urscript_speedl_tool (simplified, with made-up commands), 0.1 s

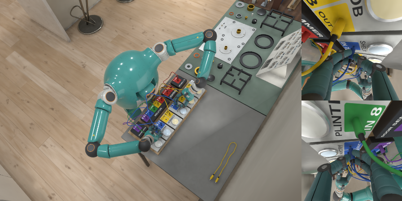R -150 1411 549, 23 70 67, -87 -16 47, 2, tips 0 -10 144, 12 8 146, -12 10 146. L -6 1414 728, -68 69 -26, 53 21 -82, 2, tips 0 10 145, 12 -8 146, -12 -11 147. Base. Camera 1475, -12 87 48, 99 13 0

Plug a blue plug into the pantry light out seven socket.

right: speedl(in_tool([0.011, 0.002, 0.008, 0.00, 0.00, 0.00]), a=5)
right: rq_move(255)
right: set_thumb([0.000, 0.000, 0.000])
right: set_index([0.000, 0.000, 0.000])
right: set_middle([0.000, 0.000, 0.000])
left: speedl(in_tool([0.012, 0.010, 0.008, 0.00, 0.00, 0.00]), a=5)
left: rq_move(255)
left: set_thumb([0.000, 0.000, 0.000])
left: set_index([0.000, 0.000, 0.000])
left: set_middle([0.000, 0.000, 0.000])
set_base([0.000, 0.000, 0.00])
